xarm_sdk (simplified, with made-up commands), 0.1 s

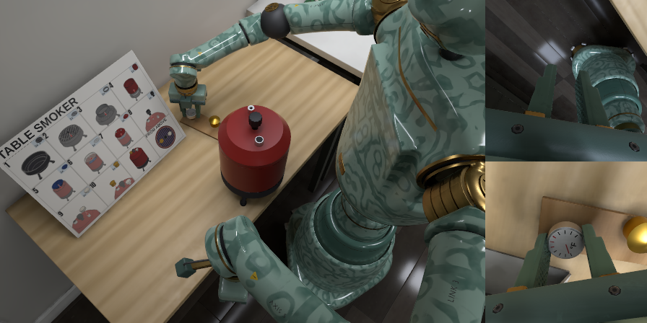R 569 -292 836, 0 0 -100, -99 10 0, 35. L 424 311 1074, -1 1 -100, -12 -99 -1, 22. Base. Camera 422 482 1812, -2 -51 -86, -100 2 1
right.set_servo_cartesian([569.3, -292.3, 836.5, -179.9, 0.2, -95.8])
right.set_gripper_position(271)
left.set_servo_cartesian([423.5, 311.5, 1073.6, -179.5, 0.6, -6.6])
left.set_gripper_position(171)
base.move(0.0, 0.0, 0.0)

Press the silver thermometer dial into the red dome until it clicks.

right.set_servo_cartesian([569.6, -292.3, 836.1, -179.8, 0.2, -95.9])
right.set_gripper_position(0)
left.set_servo_cartesian([423.8, 311.4, 1073.4, -179.5, 0.6, -6.6])
base.move(0.1, 0.1, 0.0)
